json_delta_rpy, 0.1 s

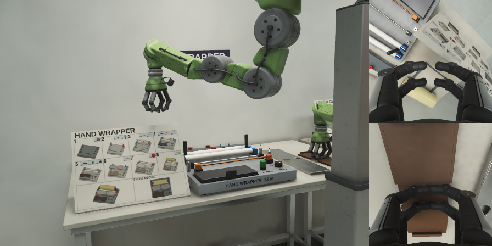R 490 -345 6, 0 0 -100, -1 100 0, 0, tips 18 -5 130, 18 5 129, -18 5 129, -18 -5 130. L 497 492 311, 0 0 -100, -57 82 0, 14, tips 18 15 131, 18 -15 131, -18 -15 130, -18 15 131. Base. Camera -747 775 462, 94 -30 -15, -31 -95 -4

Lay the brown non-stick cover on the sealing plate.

{"right": {"position": {"x": 0.3, "y": 3.4, "z": 4.3}}}
